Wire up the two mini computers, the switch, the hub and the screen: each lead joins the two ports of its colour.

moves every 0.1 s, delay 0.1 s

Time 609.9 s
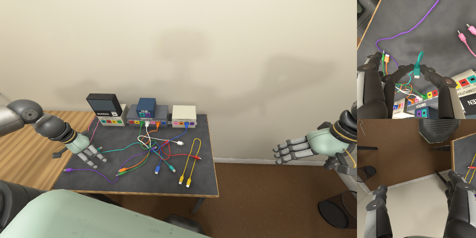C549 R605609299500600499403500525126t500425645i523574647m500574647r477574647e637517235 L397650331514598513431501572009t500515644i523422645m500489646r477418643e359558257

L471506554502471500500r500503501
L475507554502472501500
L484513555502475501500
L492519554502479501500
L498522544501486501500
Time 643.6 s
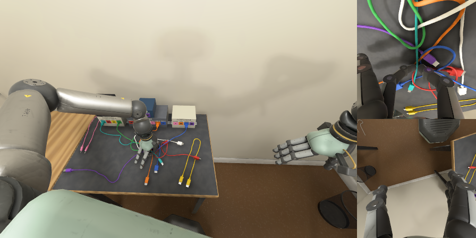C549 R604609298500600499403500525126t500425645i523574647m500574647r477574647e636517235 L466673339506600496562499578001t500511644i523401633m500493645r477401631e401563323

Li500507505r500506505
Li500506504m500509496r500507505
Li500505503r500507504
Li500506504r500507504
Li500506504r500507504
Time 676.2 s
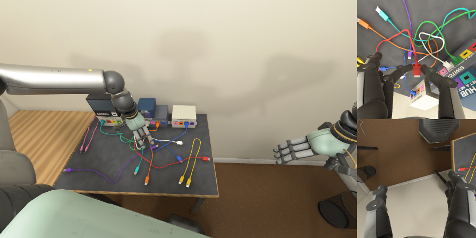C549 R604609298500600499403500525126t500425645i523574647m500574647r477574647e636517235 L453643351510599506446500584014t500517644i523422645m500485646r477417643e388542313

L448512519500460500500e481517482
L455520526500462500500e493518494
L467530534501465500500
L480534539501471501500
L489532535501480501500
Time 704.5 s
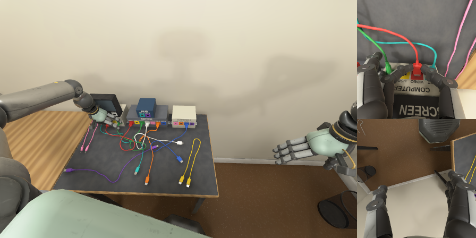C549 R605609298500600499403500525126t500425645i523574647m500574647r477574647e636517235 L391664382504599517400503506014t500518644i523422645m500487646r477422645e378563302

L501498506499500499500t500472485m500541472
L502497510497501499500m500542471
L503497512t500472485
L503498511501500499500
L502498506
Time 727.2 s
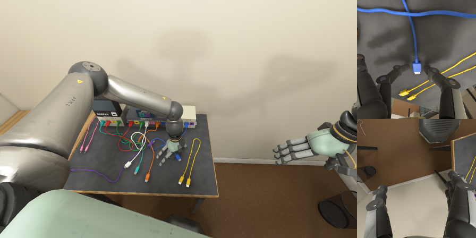C549 R604609298500600499403500525126t500425645i523574647m500574647r477574647e636517235 L500671334503600492590500543028t500524645i523398629m500478647r477398629e436557335

L499504500
hold
hold
Lm500501500
L498502499t500499500m500502500
L498504500t500496500m500505500
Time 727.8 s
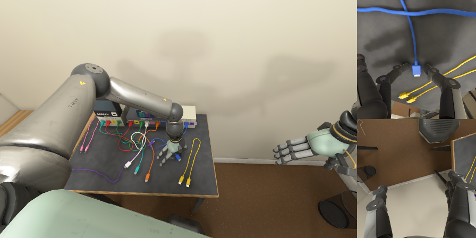C549 R604609298500600499403500525126t500425645i523574647m500574647r477574647e636517235 L500673334503600492591500542028t500523645i523398629m500478647r477398629e437558335

L498506500
L497507501
L497507501500500500500t500496500m500505500
L496507501t500496500
Lt500496500
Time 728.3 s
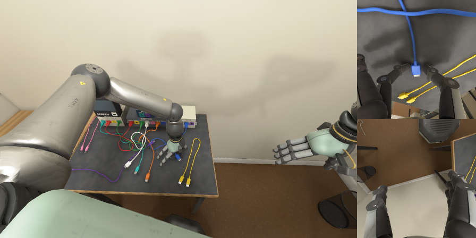C549 R604609298500600499403500525126t500425645i523574647m500574647r477574647e636517236 L500673335504600492591500542024t500521645i523398629m500480646r477398629e436558336

L496505501t500496500m500505500
L496500501500499501500t500496500
L496486500500496501500t500496500m500504500e498489500
L498471499500490500500t500497499m500505498r500500501e492480500
L499461498500476499500t500491496i500505504m500516493r500503503
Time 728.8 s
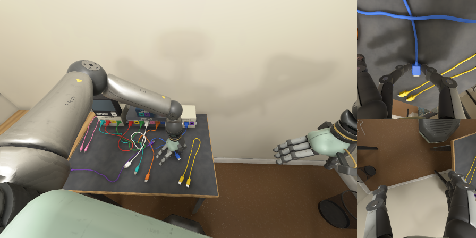C549 R604609298500600499403500525126t500425645i523574647m500574647r477574647e636516234 L499669335504600493589500546018t500518645i523398629m500483647r477398629e436555335

L498462500500462499500t500484493i500506505m500526487r500506505
L494477509499456500500t500483492i500506505m500527487r500506505
L491491518499454500500t500482492i500506505r500506505
L487502522500454500500i500506505r500506505
L485505523500454500500i500507505r500507505e487508497
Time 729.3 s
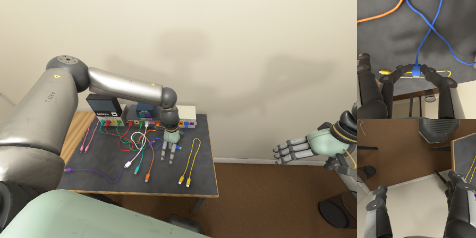C549 R604609298500600499403500525126t500425645i523574647m500574647r477574647e636517235 L497657341508600497533500594014t500517644i523405635m500485646r477404635e426552333

L484503521500455499500i500507504r500507505e486506498
L483499520501455499500i500506504r500506504e486506497
L482498520501454500500i500507504r500506503e488507496
L481498520500454500500i500507504r500504502e491506497
L481497522500454499500i500504502r500503502e493504498
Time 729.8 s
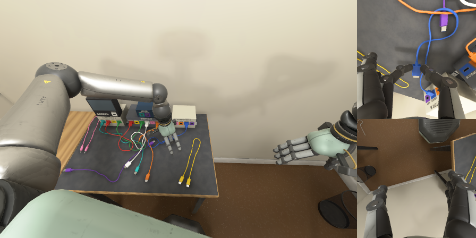C549 R604609298500600499403500525126t500425645i523574647m500574647r477574647e636517235 L488657353508600505449500586014t500517644i523415642m500485646r477414642e418555331

L482498525501453499500i500503501r500505502e495504498
L483503527500454500500
L485506530500457500500i500503501r500502501
L488512530501468500500i500503501r500503501
L493516526501483500500
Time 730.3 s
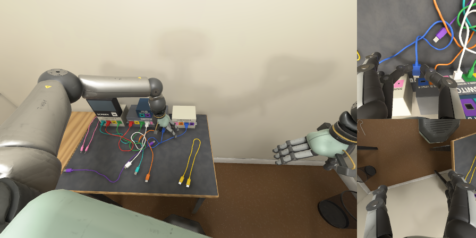C549 R604610298500600499403500525126t500425645i523574647m500574647r477574647e636517235 L479660368502600509402500519014t500517644i523420644m500485646r477419644e416560330

L496511520501492500500
L499503512
L500499505
hold
hold
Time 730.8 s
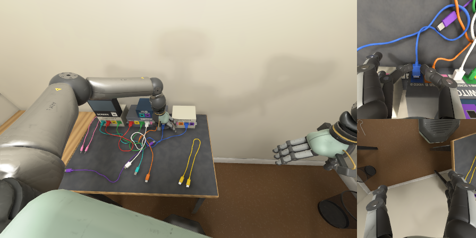C549 R604610298500600499403500525126t500425645i523574647m500574647r477574647e636517234 L478664376501600510400500508014t500517644i523422645m500485646r477422645e421563331

L499499499
L499499500499500500500
L499499503496498499500
L499499506494496498500
L499500506496496499500
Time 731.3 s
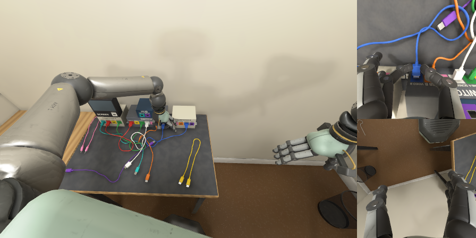C549 R604610298500600499403500525126t500425645i523574647m500574647r477574647e636517235 L478664377502600506400501506014t500517644i523422645m500485646r477422645e422563332

L500500504
hold
hold
L499499502
hold
hold
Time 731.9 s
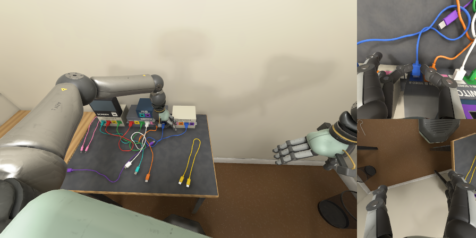C549 R604610298500600499403500525126t500425645i523574647m500574647r477574647e636517235 L478664378502600503400502504014t500517644i523422645m500485646r477422645e424563333

hold
hold
hold
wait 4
L500498505499498497500t500479491m500531484
L500498509498496496500t500473485m500539475
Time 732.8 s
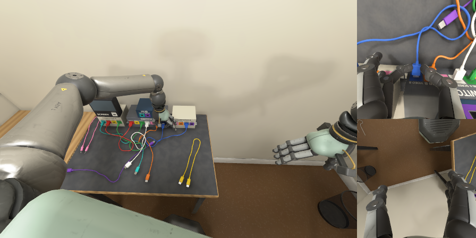C549 R604610298500600499403500525126t500425645i523574647m500574647r477574647e636517235 L478664378502600503400502504014t500517644i523422645m500485646r477422645e424563333

L500498511t500472485m500540474
L499497512501497498500m500540473
L500497507t500472485
L500497502
hold
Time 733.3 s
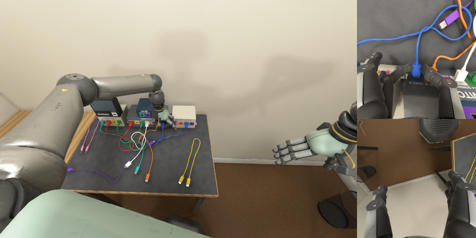C549 R604610299500600499403500525126t500425645i523574647m500574647r477574647e636517236 L478665379505600501400505504013t500516644i523422645m500486645r477423645e424564333

L499497502
L499497503
hold
hold
hold
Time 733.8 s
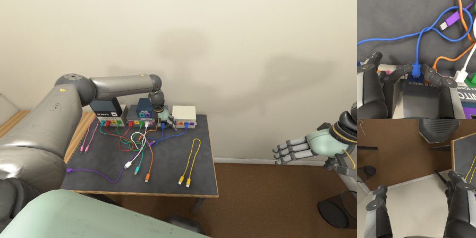C549 R604610298500600499403500525126t500425645i523574647m500574647r477574647e636517235 L478665378505600501400505503013t500516644i523422645m500486645r477423645e423564332

hold
L499498505
L499498506t500474486m500538476
L499498507t500475487m500536478
L499498507t500476488m500535479
L499498505t500477489m500534480
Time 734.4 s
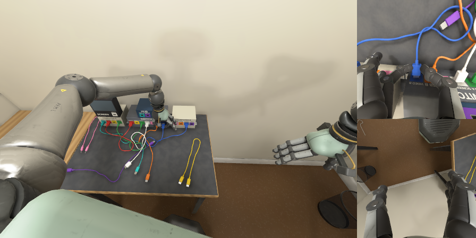C549 R604610298500600499403500525126t500425645i523574647m500574647r477574647e636517235 L478665379505600501400505503013t500516644i523422645m500486645r477423645e423564333

L499498503t500478489m500534481
L499498502t500478490m500533482
hold
L499497503500497500500t500479490
hold
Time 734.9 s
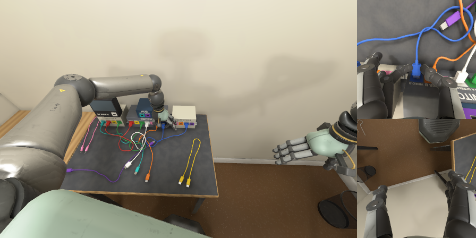C549 R604610298500600499403500525126t500425645i523574647m500574647r477574647e636517235 L478665378506600501400506503014t500516644i523422645m500485646r477423645e423564332

hold
hold
hold
hold
hold
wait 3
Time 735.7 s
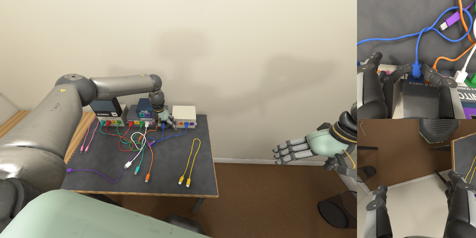C549 R604610298500600499403500525126t500425645i523574647m500574647r477574647e636517235 L478665378505600501400505502014t500517644i523422645m500485646r477423645e423564332

hold
hold
hold
hold
hold
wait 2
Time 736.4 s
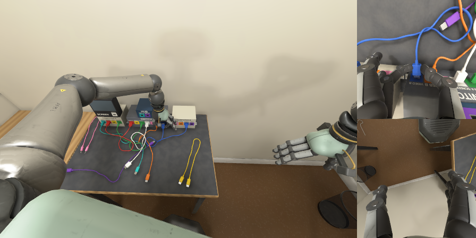C549 R604610298500600499403500525126t500425645i523574647m500574647r477574647e636517235 L478665378505600501400505502014t500517644i523422645m500485646r477423645e423564332

hold
L498498497
L498498491e494497499
L498499491500500499500
L498499495500502499500
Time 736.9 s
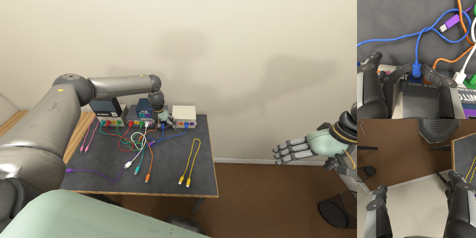C549 R604610298500600499403500525126t500425645i523574647m500574647r477574647e636517235 L478664376505600501400505501014t500517644i523422645m500485646r477422645e421563332

L499499499
L500499501500500499500
hold
hold
hold
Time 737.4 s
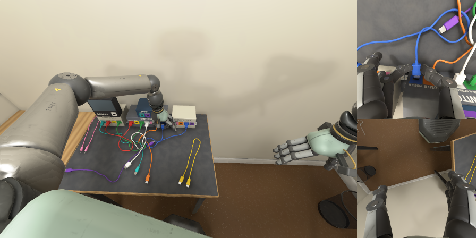C549 R604609298500600499403500525126t500425645i523574647m500574647r477574647e636517234 L478664376507600501400507503014t500517644i523422645m500485646r477422645e420563331

hold
hold
hold
hold
hold
